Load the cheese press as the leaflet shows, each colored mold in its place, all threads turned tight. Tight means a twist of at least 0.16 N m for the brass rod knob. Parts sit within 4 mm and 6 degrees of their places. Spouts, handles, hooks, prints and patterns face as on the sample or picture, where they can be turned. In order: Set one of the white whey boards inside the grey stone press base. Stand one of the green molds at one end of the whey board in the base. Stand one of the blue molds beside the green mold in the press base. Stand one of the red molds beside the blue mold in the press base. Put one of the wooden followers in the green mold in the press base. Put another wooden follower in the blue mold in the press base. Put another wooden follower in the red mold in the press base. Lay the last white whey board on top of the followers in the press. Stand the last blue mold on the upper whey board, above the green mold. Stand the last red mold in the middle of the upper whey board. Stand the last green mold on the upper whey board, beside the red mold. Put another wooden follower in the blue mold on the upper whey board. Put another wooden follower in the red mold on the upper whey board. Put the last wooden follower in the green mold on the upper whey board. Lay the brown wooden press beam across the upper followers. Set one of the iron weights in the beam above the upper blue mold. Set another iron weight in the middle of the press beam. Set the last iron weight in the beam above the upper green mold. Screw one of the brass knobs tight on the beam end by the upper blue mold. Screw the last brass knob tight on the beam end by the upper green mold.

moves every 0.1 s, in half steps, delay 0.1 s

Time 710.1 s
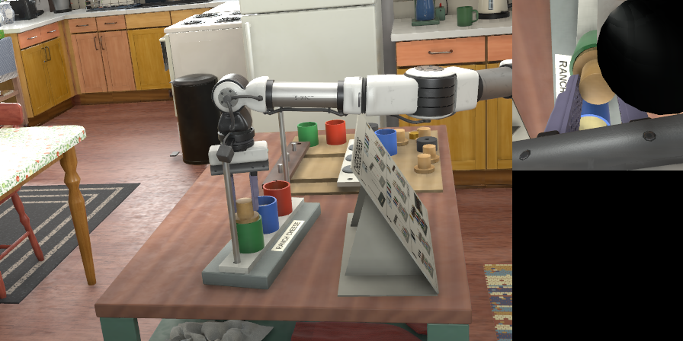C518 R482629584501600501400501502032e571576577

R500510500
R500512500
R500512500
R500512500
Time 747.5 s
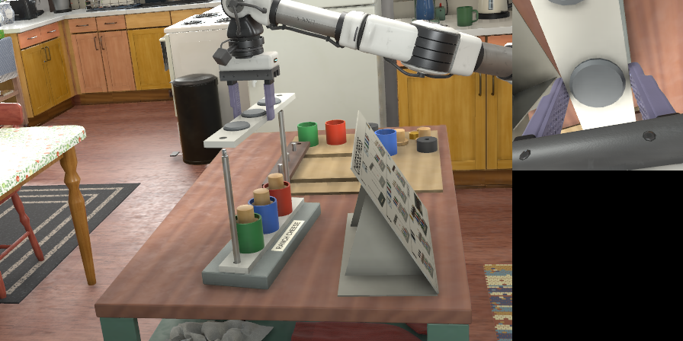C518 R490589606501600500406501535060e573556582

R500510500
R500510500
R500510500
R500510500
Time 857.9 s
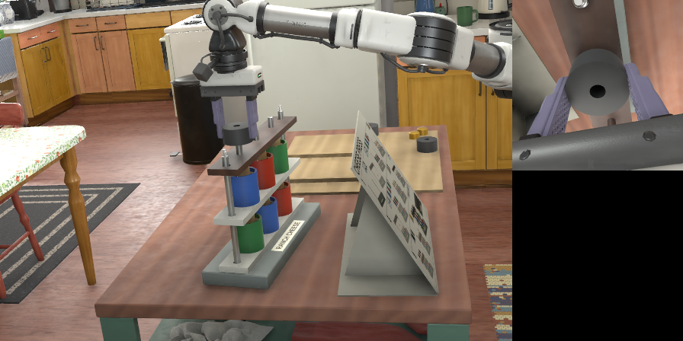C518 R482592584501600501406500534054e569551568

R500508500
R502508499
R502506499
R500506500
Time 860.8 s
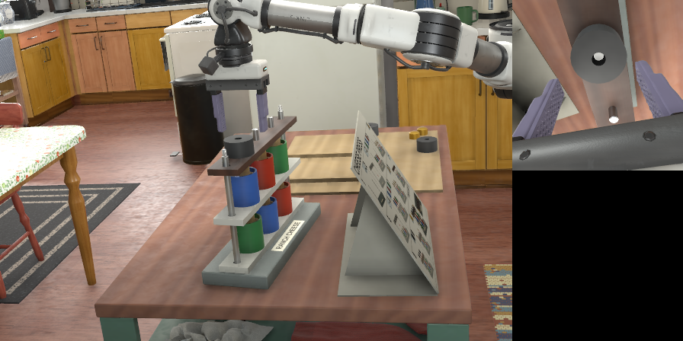C518 R486588588501600501406500534075e571549567

R579484599
R583494606
R586504609e522490488
R586508609e508506490
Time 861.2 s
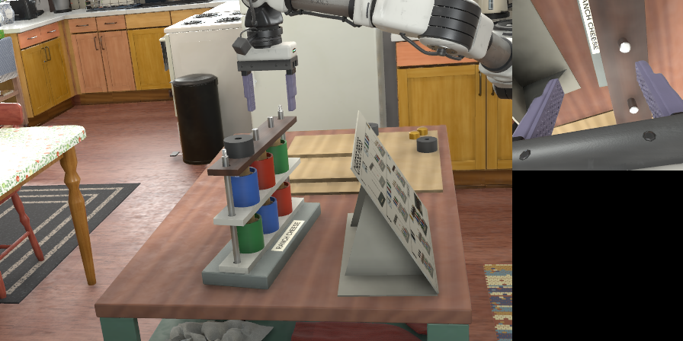C518 R502585608500600500406500534075e578544564

R586512609
R586514609e493504504
R586516611e478516510
R586516611e471514516
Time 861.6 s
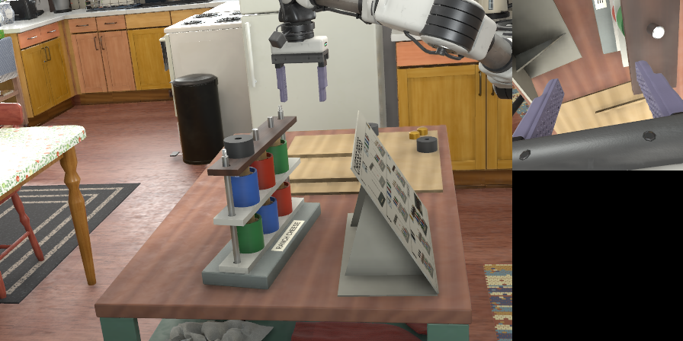C518 R520587629500600500406500534075e579543563

R586516609
R586516609e460504536
R586516611e450510545
R586518609e445510556
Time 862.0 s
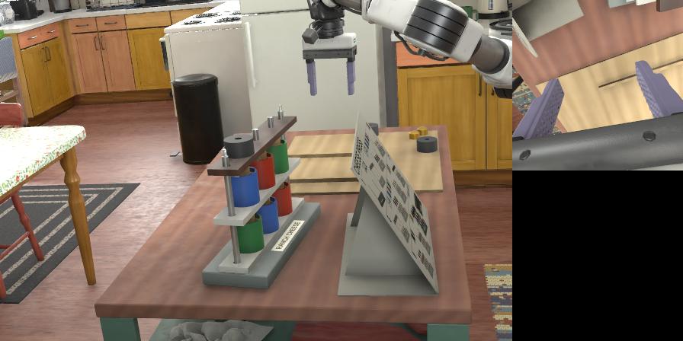C518 R537590651500600500406500534075e573544568

R586518609e440512568
R586516609e441506580
R586516609e436516592
R585516607e445506602
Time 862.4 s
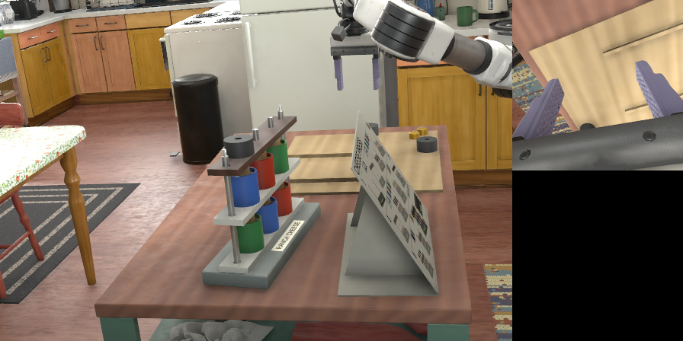C518 R554593673500600500406500534075e561546582

R585516607e448508614
R585518607e454508622
R587520607e466504627
R585526607e472514634
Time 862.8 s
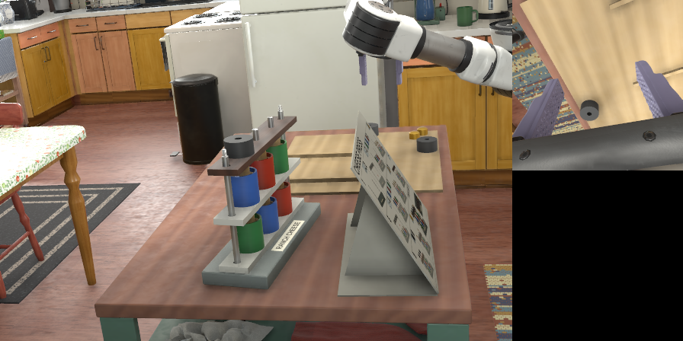C518 R571597694500600500406501534075e550548604

R585530606e479524638
R582540604
R579550601
R576560596
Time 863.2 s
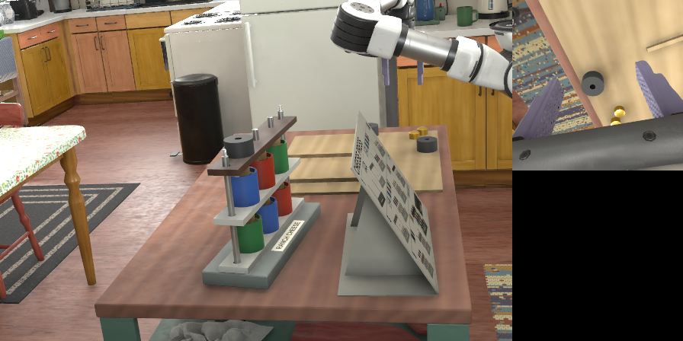C518 R588604715501600499406501534075e547551632

R570574589
R558590577
R546602564
R533604547
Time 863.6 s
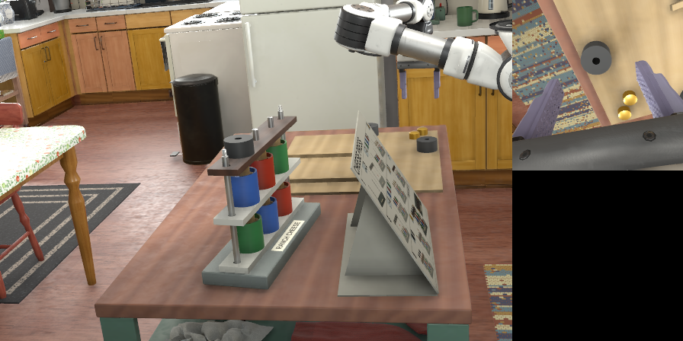C518 R602620732501600499406501534075e551554656

R520594528
R508574512
R501550504
R498528501
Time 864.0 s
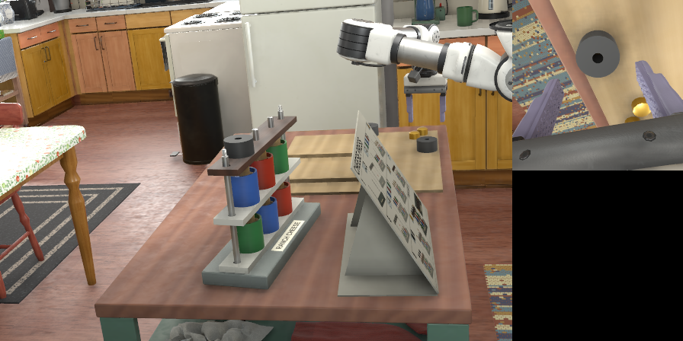C518 R606637737501600499406501534075e552563666

hold
hold
hold
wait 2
R500508500
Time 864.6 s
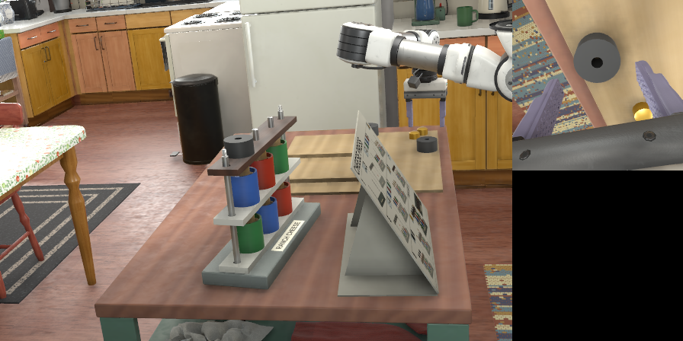C518 R606639737501600499406501534075e552565666

R500520500
R499538498
R499550498
R499554498
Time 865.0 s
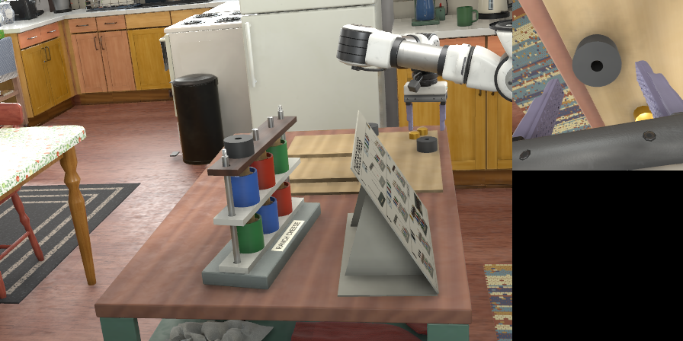C518 R606643737501600500406501534075e552566666

R500550500
R500536500
R500524500
R500512500
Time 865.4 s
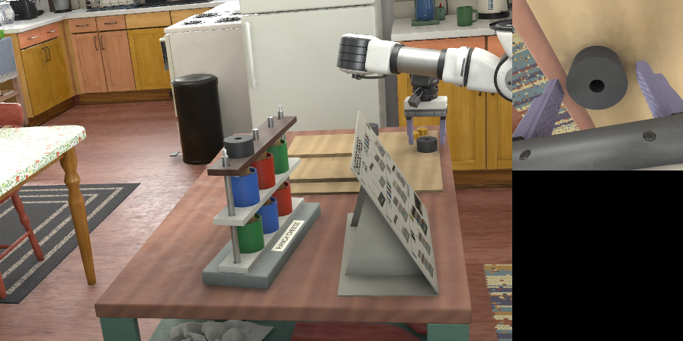C518 R606653736501600499406501534075e552571668

R500504500
hold
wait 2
R500500500500500500477
hold
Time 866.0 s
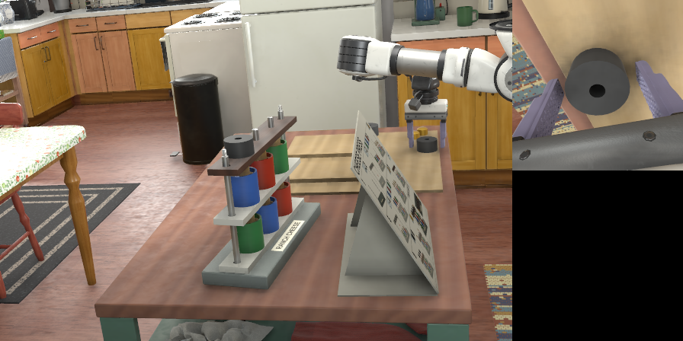C518 R606654736501600500406501534075e552572668

hold
hold
hold
hold
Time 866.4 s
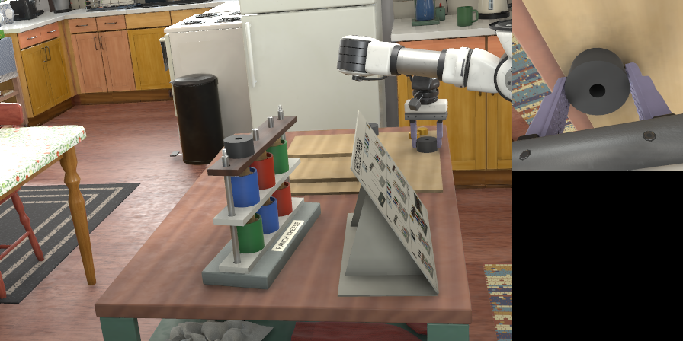C518 R606654736501600500406501534056e552572668

hold
R500500500500500500495
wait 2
R500498500
R500490500
R498476499
R491450490
R482432478
R463418454
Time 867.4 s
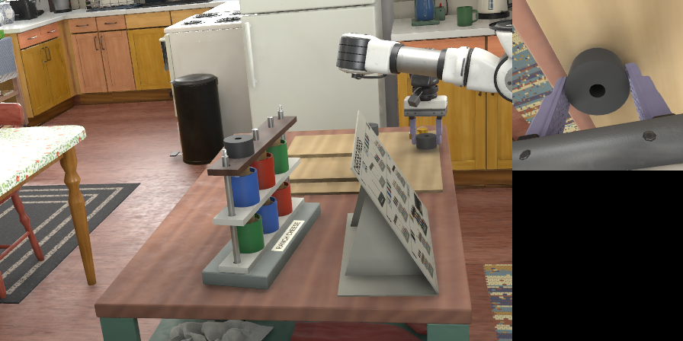C518 R605650736501600499406501534056e551570666

R443416435
R428420418
R422428411e476470374
R419434406
